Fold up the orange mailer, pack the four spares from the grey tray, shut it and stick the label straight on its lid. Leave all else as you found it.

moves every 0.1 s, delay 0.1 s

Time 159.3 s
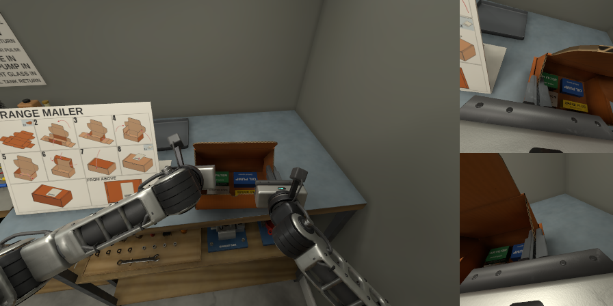C542 R528598343499517598600502501002e577603237 L476597340497558582600499504002e413585273 E500541

hold
hold
L500501500500500500516
hold
hold
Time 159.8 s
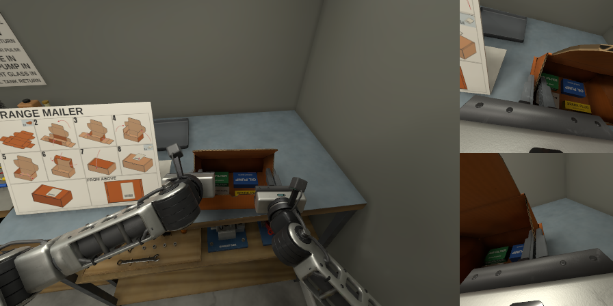C542 R528599343499514599600501501002e576603235 L476598340497554584600499504018e412586271 E500541

hold
L501496495
L501485478e500500500
L497477468499501501503e495498500
L484478480498504504500e481489499
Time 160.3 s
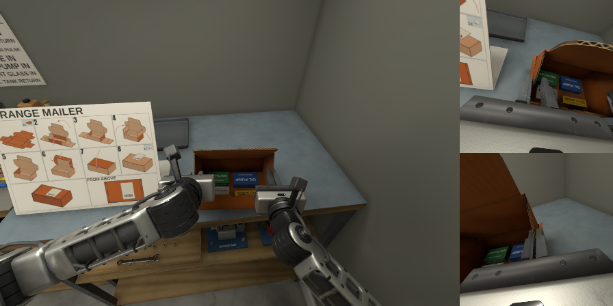C542 R528599343499514599600501501002e576603235 L476594333498554584600499503019e411586271 E500541

L473482496496508507500
L473482505495511509500
L479479508495513510505
L483477508494513510500
L484477509494513510500
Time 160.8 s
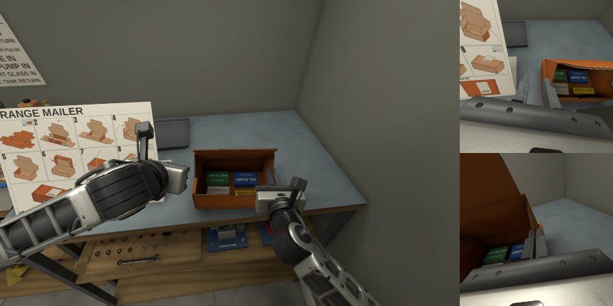C542 R528599343499514599600501501002e576603235 L464582332504561579598514484026e398576271 E500541

L485477510494513510500
L488476511494513510504
L492475512494513510500
L498476514494513510500
L506478515495513510500
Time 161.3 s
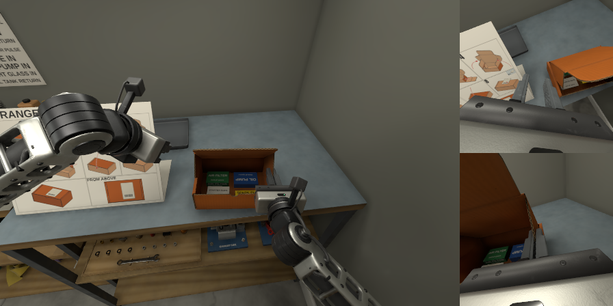C542 R528599343499514599600501501002e576603235 L458569338510571569586529458030e391562275 E500541

L514481515495513510505
L521486514494513511500
L525490512494513511500
L527493510495512510500
L528495508495512510505
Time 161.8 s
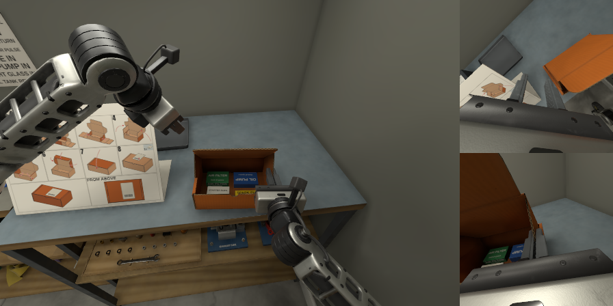C542 R528599343499514599600501501002e576603235 L468561346511581558566538435035e402553289 E500541

L529496506494513510500
L530497504494513510500
L530500502495513510500
L530501500495513510504e526480513
L530502498495513510500e524476511
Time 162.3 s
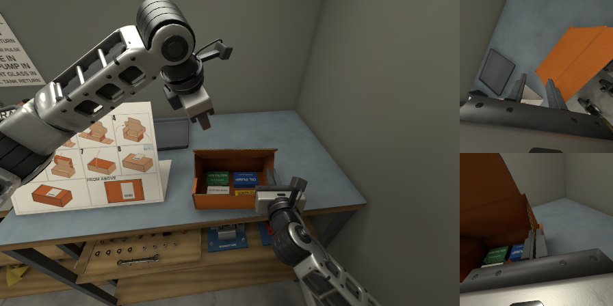C542 R528599343499514599600501501002e576603235 L485560348507588547539540417044e419545300 E500541

L530503497495513510503e525478509
L529505496494513510500e530482508
L529509496494512509503
L529517497496510507500
L524522495497508505500
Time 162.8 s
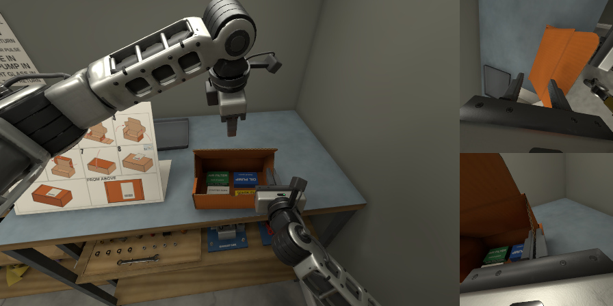C542 R528599343499514599600501501002e576603235 L501563346500593536511536407050e434535305 E500541

L513517489498504503500
L504511484500501501500
L501512484
L500515487
L500519490
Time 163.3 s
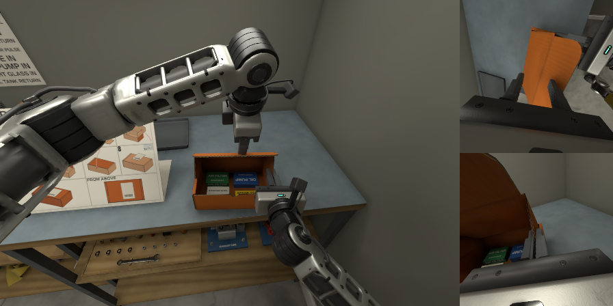C542 R528599342499513599600501501002e576603235 L506571340498594535504535406049e440539305 E500541

L500522493
L500523498
L500523502499500500495
L500522506
L499521510500500500492
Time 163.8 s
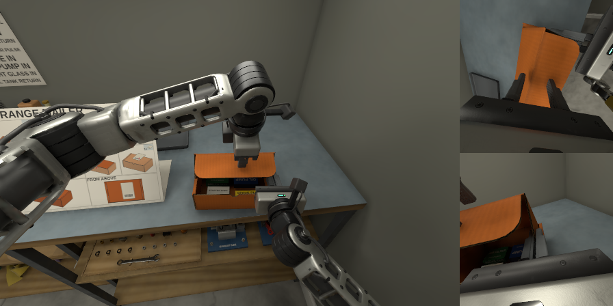C542 R528599343499513599600501501002e576603235 L506581338499594534504534406044e438544304 E500541

L499520513
L498515515
L498510510
L499506505500499500497
L499504502500499500496
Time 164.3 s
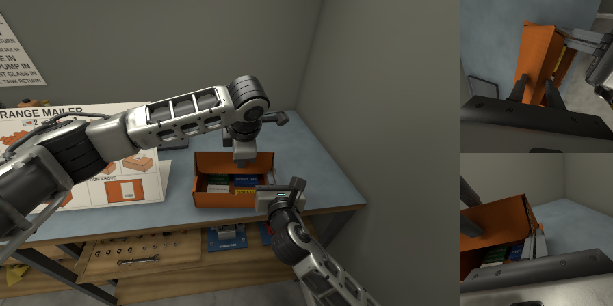C542 R529599343500514599600500500002e576603235 L506588343499594534504534406035e439547304 E500541

hold
hold
R499500499500499501518
hold
hold
hold
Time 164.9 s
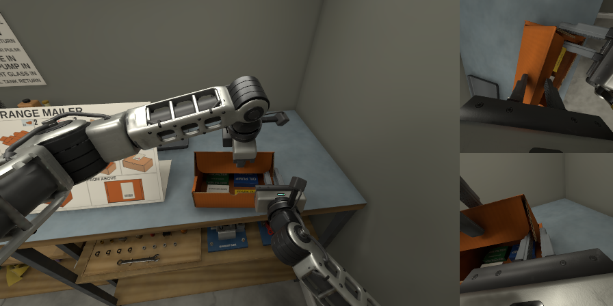C542 R529599343500514599600501500020e576603235 L506588344498594535504535406035e439547304 E500541

R498499493 L501503501500500500500
R499496473
R506492460 L500505500502500500500
R527489471e530487473 L500511496509499500500
R539492488e538483486 L500516493515499500500
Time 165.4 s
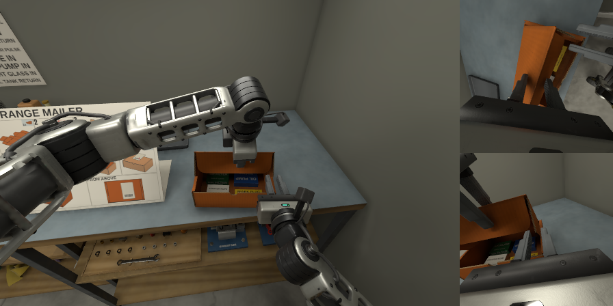C542 R530597333499514599600502501020e579602227 L506588343498593536504536407034e439547304 E500541

R525496497 L500519493517499500500
R507499500 L499517493515500499503
L499510497509500499500
L499504500502500500497
L500502500500500500500
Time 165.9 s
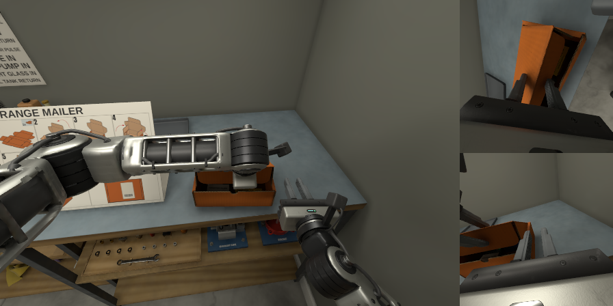C542 R540594330499514599600502501020e589598223 L506595339498581559504559419038e435553302 E500541

hold
R500500500
hold
hold
L500506499504499500500
L500511497510499500500
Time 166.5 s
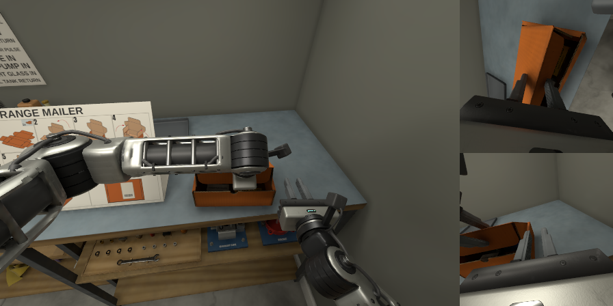C542 R540594330499514599600501501020e589598223 L506595339498580560504560420036e435553302 E500541

L500514496512500500500e500506498
L500513497510500500504
L500508498501502500500
L500503498491503501505
L500501499486502501500
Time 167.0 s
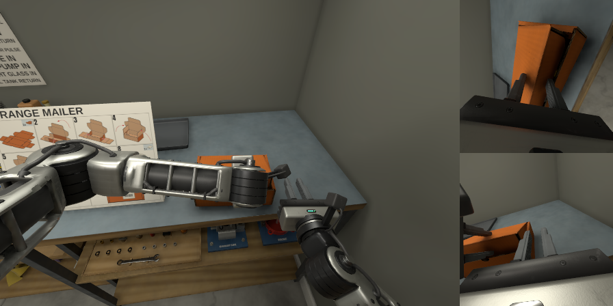C542 R540595330499514599600501501020e589598223 L506601337499573569502569427045e435556301 E500541

L500501498485501500503
L500501497484500500500
L500501497484500500504
L500501497484500500500
L500501497483500500504
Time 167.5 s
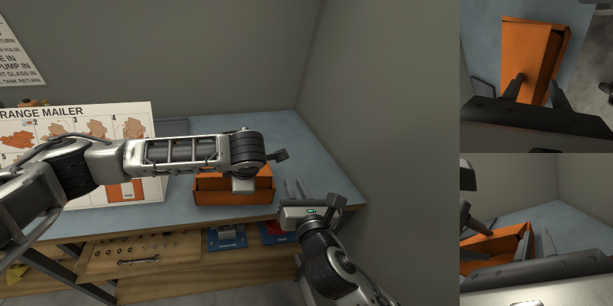C542 R540595330499514599600501501020e589598223 L506601336499589545501545411052e435554302 E500541

L500502496483500500500
L500502497484500499503
L500502497484500499500
L500503497485500500500
L500509497488500500500
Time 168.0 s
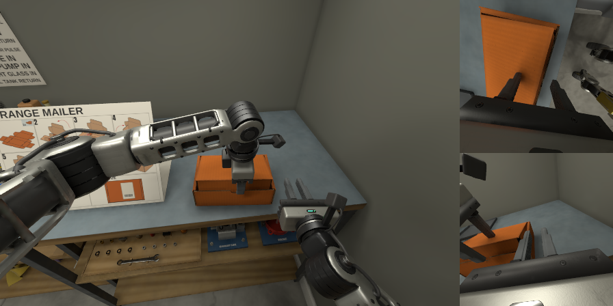C542 R540595330499514599600501501020e589598223 L506601334500599516501516401060e438553302 E500541

L500515496492500500500
L500517497496500501500
L500514499
L500508499
hold
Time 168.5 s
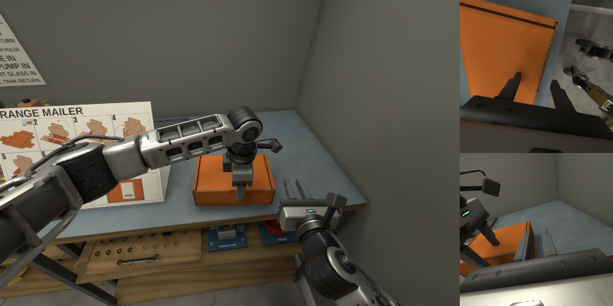C542 R540595330499514599600501501020e589598223 L506608333500600506501506400060e440556301 E500541

L500502500
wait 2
L500483501502501499500
L499466502506501499500
L496462506512501499500e487479505
L493467509516502499500e484482503
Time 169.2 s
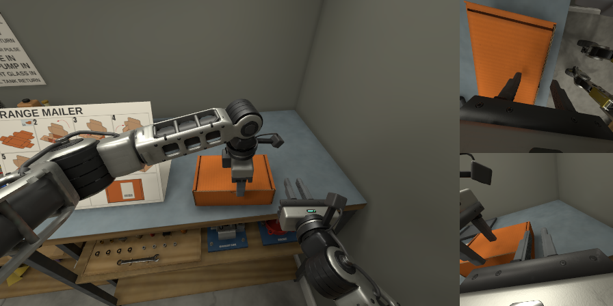C542 R540595330499514599600501501020e589598223 L506600333501599510501510401060e439553302 E500541

L490471511517502498500e482486501
L487473513517501498497
L485474514516502498500
R499499501500500500497 L484474515516502498496
R496493503496499500500 L483475515517502498500
